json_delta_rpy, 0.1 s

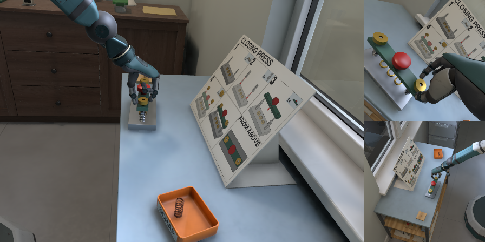R 629 -133 98, 0 0 -100, 97 -25 0, 19, tips 9 22 125, 22 69 126, 6 44 70. Camera 287 -837 502, 49 71 -51, 85 -51 10

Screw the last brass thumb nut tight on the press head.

{"arm": {"grip": 0.08, "thumb": {"thumb_x": -0.3, "thumb_y": 2.3, "thumb_z": 0.1}, "index": {"index_x": 0.6, "index_y": -2.4, "index_z": 0.1}}}
